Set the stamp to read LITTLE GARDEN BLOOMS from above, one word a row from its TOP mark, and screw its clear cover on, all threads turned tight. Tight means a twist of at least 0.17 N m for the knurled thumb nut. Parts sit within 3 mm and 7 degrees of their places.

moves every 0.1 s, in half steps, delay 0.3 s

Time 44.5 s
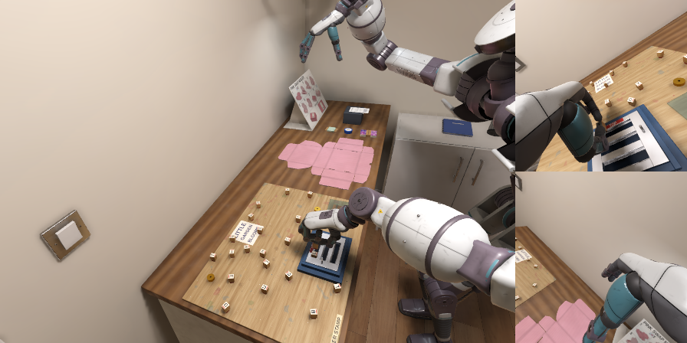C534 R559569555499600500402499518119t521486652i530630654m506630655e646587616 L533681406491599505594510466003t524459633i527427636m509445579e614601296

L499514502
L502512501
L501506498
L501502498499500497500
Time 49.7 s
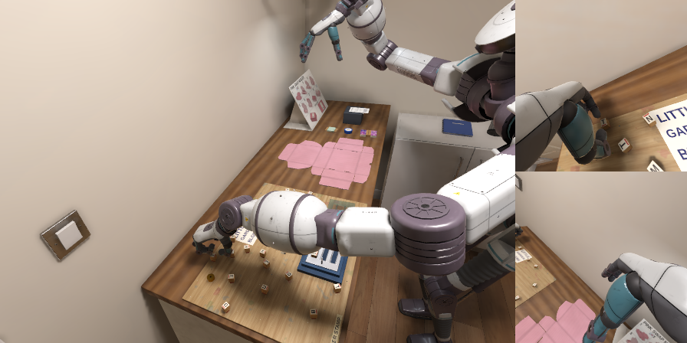C534 R559569555499600500402499518119t521486652i530630654m506630655e646587616 L448688406500600501598500479015t524467633i526417636m509445593e567604344

L500508500t500499500i500502500m500501500
Lt500497499i500504499m500500497
Lt500499500i500500501m499500500
Li500499501m500500501
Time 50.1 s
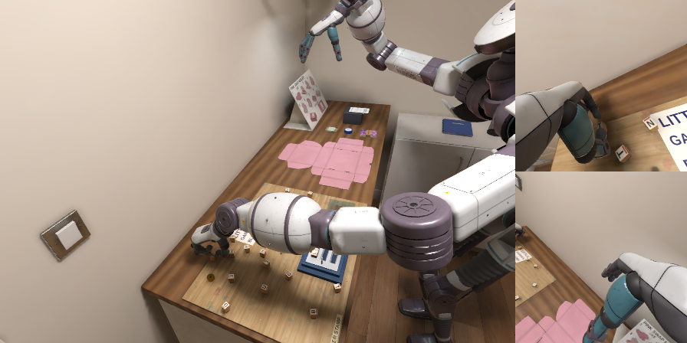C534 R559569555499600500402499518119t521486652i530630654m506630655e646587616 L446692408500600501598500479011t524464633i526420635m509445593e566606347

Li500500501
Lt500497501i501505500
Lt500496500
Lt500495500i500505500
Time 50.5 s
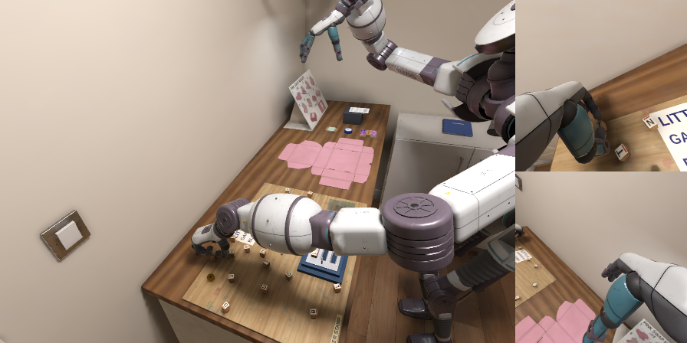C534 R559569555499600500402499518119t521486652i530630654m506630655e646587616 L446692408500600501598500479009t524463633i526421636m508446593e566606347

Li500505500
Lt500497500i500505500
Lt500501499i500502499
Lt501497498i501504497m500500497
